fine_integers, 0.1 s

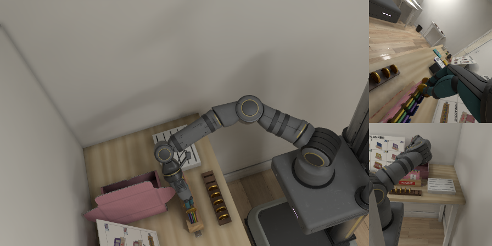R 521 -28 948, -1 9 -100, -13 99 9, 0, tips 14 35 104, 18 46 105, 3 45 105. Base. Camera 544 518 2195, -7 -57 -82, -95 29 -12
52106,-2808,94842,2063,-31236,-1354,0,1370,3502,10444,1760,4634,10524,322,4529,10512,0,0,0

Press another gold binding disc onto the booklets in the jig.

52049,-2847,93619,2056,-31242,-1325,0,1888,7114,8042,1595,2184,9117,447,3161,9727,-6,4,-1
